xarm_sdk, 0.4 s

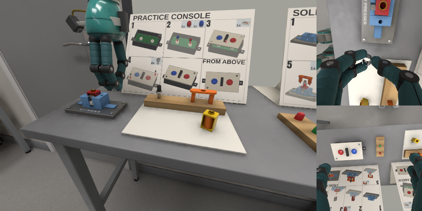R 402 -309 375, 0 0 -100, 0 100 0, 126, tips 0 -75 146, 12 74 147, -12 74 147. L 442 184 91, -3 0 -100, 100 1 -3, 5, tips 0 11 145, 12 -12 147, -12 -10 146. Base. Head 14 28. Camera 195 22 179, 86 21 -47, 24 -97 0
right.set_servo_cartesian([401.6, -309.2, 375.4, 179.9, 0.2, 179.9])
right.set_gripper_position(850)
right.move_thumb(0.0, -74.9, 145.6)
right.move_index(11.5, 73.6, 146.7)
right.move_middle(-11.5, 73.6, 146.7)
left.set_servo_cartesian([441.9, 183.6, 91.4, -178.3, 0.2, 90.5])
left.set_gripper_position(32)
left.move_thumb(0.0, 11.1, 145.5)
left.move_index(11.5, -11.6, 147.5)
left.move_middle(-11.5, -10.0, 146.5)
base.move(0.0, 0.0, 0.0)
head.move(13.8, 28.1)

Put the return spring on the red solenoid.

right.set_servo_cartesian([401.9, -309.2, 375.2, 179.9, 0.1, 179.9])
left.set_servo_cartesian([458.4, 259.4, 87.4, -177.6, 0.1, 90.5])
left.set_gripper_position(0)
left.move_thumb(0.0, 7.1, 144.5)
left.move_index(11.5, -5.4, 145.4)
left.move_middle(-11.5, -8.9, 146.5)
base.move(-0.1, 0.0, 0.0)
